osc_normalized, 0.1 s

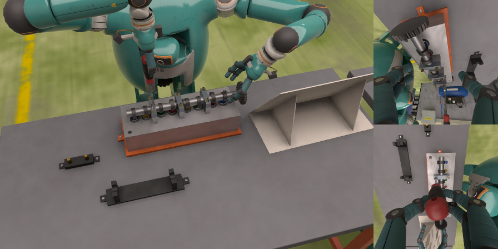R 343 -89 347, 0 2 -100, -100 -3 0, 19, tips 0 -19 144, 12 22 146, -12 12 144. L 358 167 220, -17 -54 -82, 96 -30 0, 90, tips 0 54 146, 12 -53 147, -12 -53 147. Base. Camera 1075 -149 991, -61 14 -78, 23 97 -1

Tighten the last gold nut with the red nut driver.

[0.002, -0.001, 0.000, 0.000, 0.000, -0.028, 0.94, 0.000, 0.000, 0.000, 0.000, 0.000, 0.000, 0.000, 0.000, 0.000, 0.000, 0.000, 0.000, 0.000, 0.000, 0.000, -0.43, 0.000, 0.000, 0.000, 0.000, 0.000, 0.000, 0.000, 0.000, 0.000, 0.000, 0.000, 0.000]
